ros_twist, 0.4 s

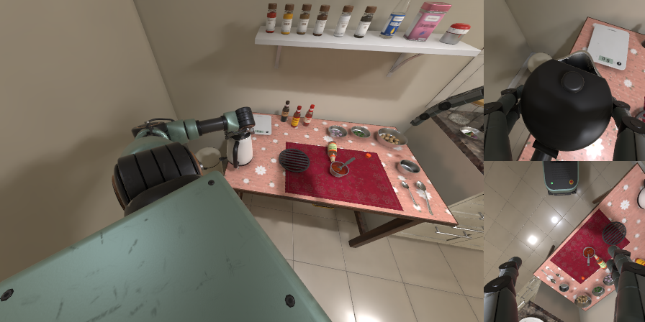R 622 13 519, 0 0 -100, 0 100 0, 126, tips 0 -75 146, 12 74 147, -12 74 147. L 447 596 186, 23 52 -82, 91 -41 0, 115, tips 0 70 145, 12 -63 146, -12 -62 146. Camera 97 66 750, 36 52 -78, 82 -57 0

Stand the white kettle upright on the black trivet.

right_twist: {linear: {x: 0.002, y: -0.001, z: -0.001}, angular: {x: 0.00, y: 0.00, z: 0.00}}
right_gripper: {position: 0.126}
right_thumb: {thumb_x: 0.000, thumb_y: 0.000, thumb_z: 0.000}
right_index: {index_x: 0.000, index_y: 0.000, index_z: 0.000}
right_middle: {middle_x: 0.000, middle_y: 0.000, middle_z: 0.000}
left_twist: {linear: {x: 0.002, y: -0.001, z: 0.000}, angular: {x: 0.00, y: 0.00, z: 0.00}}
left_gripper: {position: 0.097}
left_thumb: {thumb_x: 0.000, thumb_y: -0.080, thumb_z: 0.009}
left_index: {index_x: 0.000, index_y: 0.063, index_z: 0.004}
left_middle: {middle_x: 0.000, middle_y: 0.059, middle_z: 0.005}
